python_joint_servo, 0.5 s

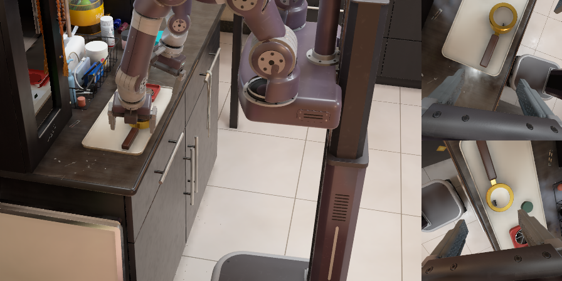R joints -18 27 36 111 0 -9 121, 396 -82 116, 25 8 -97, 95 -23 22, 92. L joints 1 25 50 89 -107 -25 -153, 426 104 110, 13 -40 -91, -99 -14 -8, 94. Torso joints 819. Base. Camera -7 1621 1164, 12 -81 -58, -99 -16 2
right.servo_j([-0.307, 0.469, 0.626, 1.937, -0.006, -0.156, 2.109])
right.gripper.move(0.092)
left.servo_j([0.010, 0.434, 0.875, 1.558, -1.873, -0.428, -2.672])
left.gripper.move(0.094)
torso.move(0.819)
base.move(0.000, 0.000, 0.000)

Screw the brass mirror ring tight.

right.servo_j([-0.304, 0.360, 0.664, 2.046, -0.017, -0.270, 2.079])
left.servo_j([-0.001, 0.302, 0.906, 1.652, -1.825, -0.341, -2.660])
